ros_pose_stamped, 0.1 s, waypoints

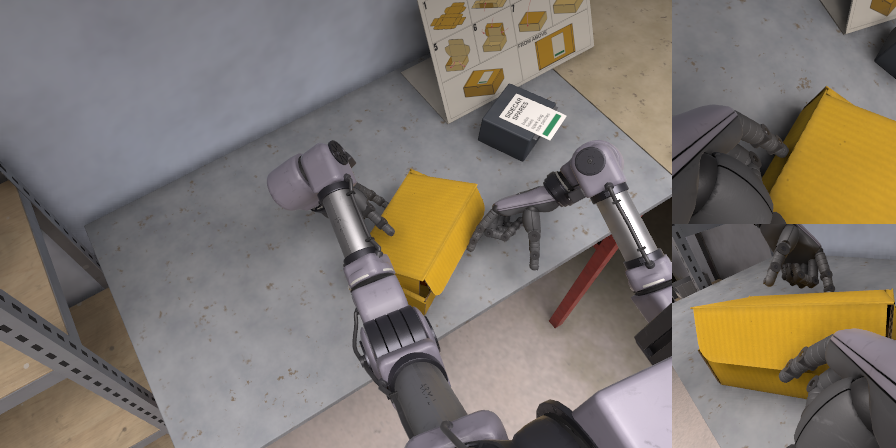R 406 -83 76, -52 50 -69, 76 64 -11, 69, tips 15 -12 123, 25 101 125, 5 43 75, -11 40 66, -27 38 59. L 555 81 91, -60 -56 -57, -77 21 60, 65, tips 15 7 125, 26 -102 125, 5 -44 74, -11 -40 66, -27 -38 59. Base. Camera 52 306 1028, 49 -13 -86, -38 -92 -8
right_pose: {position: {x: 0.4060, y: -0.0834, z: 0.0759}, orientation: {x: -0.405, y: -0.825, z: -0.119, w: 0.374}}
right_gripper: {position: 0.0693}
right_thumb: {thumb_x: 0.0151, thumb_y: -0.0122, thumb_z: 0.1228}
right_index: {index_x: 0.0255, index_y: 0.1008, index_z: 0.1252}
right_middle: {middle_x: 0.0050, middle_y: 0.0433, middle_z: 0.0746}
right_ring: {ring_x: -0.0113, ring_y: 0.0401, ring_z: 0.0659}
right_little: {little_x: -0.0270, little_y: 0.0375, little_z: 0.0594}
left_pose: {position: {x: 0.5546, y: 0.0807, z: 0.0909}, orientation: {x: 0.628, y: -0.627, z: -0.016, w: 0.461}}
left_gripper: {position: 0.0649}
left_thumb: {thumb_x: 0.0147, thumb_y: 0.0068, thumb_z: 0.1246}
left_index: {index_x: 0.0256, index_y: -0.1023, index_z: 0.1252}
left_middle: {middle_x: 0.0050, middle_y: -0.0439, middle_z: 0.0744}
left_ring: {ring_x: -0.0113, ring_y: -0.0398, ring_z: 0.0660}
left_little: {little_x: -0.0271, little_y: -0.0380, little_z: 0.0589}
base: {forward: 0.0000, left: 0.0000, turn_left: 0.000}

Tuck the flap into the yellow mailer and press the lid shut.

right_pose: {position: {x: 0.4157, y: -0.0754, z: 0.0887}, orientation: {x: -0.405, y: -0.825, z: -0.119, w: 0.375}}
right_gripper: {position: 0.0689}
right_thumb: {thumb_x: 0.0152, thumb_y: -0.0123, thumb_z: 0.1228}
right_index: {index_x: 0.0255, index_y: 0.0982, index_z: 0.1261}
right_middle: {middle_x: 0.0050, middle_y: 0.0436, middle_z: 0.0739}
right_ring: {ring_x: -0.0113, ring_y: 0.0401, ring_z: 0.0660}
right_little: {little_x: -0.0270, little_y: 0.0375, little_z: 0.0595}
left_pose: {position: {x: 0.5492, y: 0.0833, z: 0.0939}, orientation: {x: 0.661, y: -0.573, z: -0.014, w: 0.484}}
left_gripper: {position: 0.0635}
left_thumb: {thumb_x: 0.0151, thumb_y: 0.0065, thumb_z: 0.1248}
left_index: {index_x: 0.0256, index_y: -0.0993, index_z: 0.1261}
left_middle: {middle_x: 0.0050, middle_y: -0.0441, middle_z: 0.0737}
left_ring: {ring_x: -0.0115, ring_y: -0.0401, ring_z: 0.0658}
left_little: {little_x: -0.0275, little_y: -0.0382, little_z: 0.0582}
base: {forward: -0.0002, left: 0.0002, turn_left: 0.000}
